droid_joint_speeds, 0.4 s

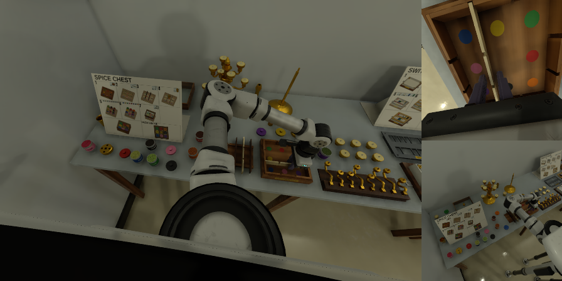R joints -12 88 108 108 97 74 -7, 590 -306 36, 0 0 -100, 100 0 0, 22. Torso joints 685. Base. Head 8 56. Camera 240 10 684, 55 8 -83, 14 -99 0

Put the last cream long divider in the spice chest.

[-0.06, 0.12, -0.13, 0.09, -0.14, 0.09, -0.09, 0.80, 0.000, 0.000, 0.000, 0.000, 0.00, 0.00]
